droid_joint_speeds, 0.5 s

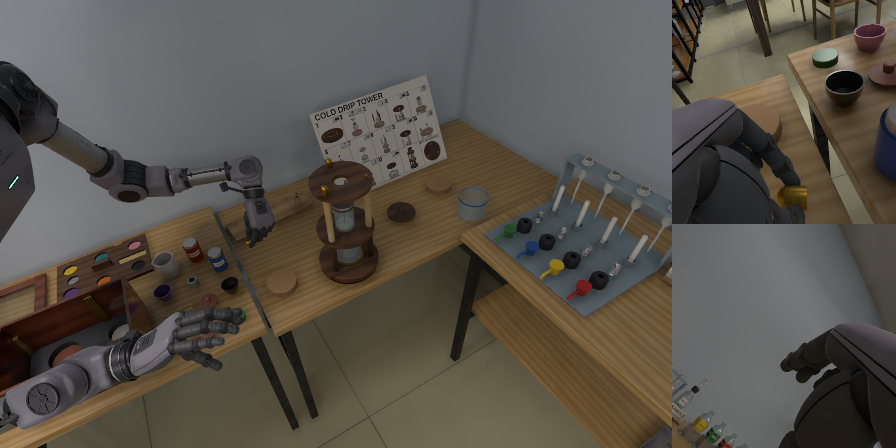R joints -35 12 138 146 8 -149, 399 -185 339, 87 -8 -49, 50 20 84, 96, tips 15 -12 123, 26 105 124, 5 106 125, -16 106 122, -40 102 103. L joints 7 22 80 58 -93 -61, 374 317 77, -36 -6 -93, -40 91 10, 4, tips 14 -32 124, 21 -58 125, 5 -45 63, -12 -41 57, -28 -39 52. Torso joints 548. Base. Camera 593 -565 925, 4 73 -69, 99 -14 -10

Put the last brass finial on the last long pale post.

[0.00, 0.00, 0.00, 0.00, 0.00, 0.00, 0.00, 0.000, 0.000, 0.000, 0.000, 0.000, 0.000, 0.000, 0.000, 0.000, 0.000, 0.000, 0.000, 0.000, 0.000, 0.000, -0.05, -0.02, 0.75, -0.16, 0.17, 0.18, 1.00, 0.005, -0.026, -0.015, -0.002, 0.025, -0.018, 0.000, 0.000, 0.000, 0.000, -0.002, -0.001, 0.000, -0.002, -0.002, 0.000, 0.000, 0.000, 0.000]
